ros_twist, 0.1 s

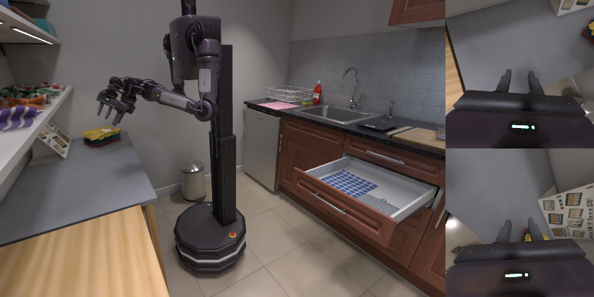R 522 -315 1056, 50 -10 -86, 77 -41 50, 35. L 464 -27 1076, 53 -24 -82, -41 -91 0, 36. Base. Camera 492 1123 1356, -44 -81 -39, -88 48 -2

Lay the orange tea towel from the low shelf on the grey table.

right_twist: {linear: {x: 0.056, y: 0.060, z: 0.115}, angular: {x: 0.50, y: -0.21, z: -0.50}}
right_gripper: {position: 0.035}
left_twist: {linear: {x: 0.081, y: 0.077, z: 0.108}, angular: {x: -0.02, y: -0.10, z: 0.20}}
left_gripper: {position: 0.036}
cmd_vel: {linear: {x: 0.000, y: 0.000}, angular: {z: 0.00}}
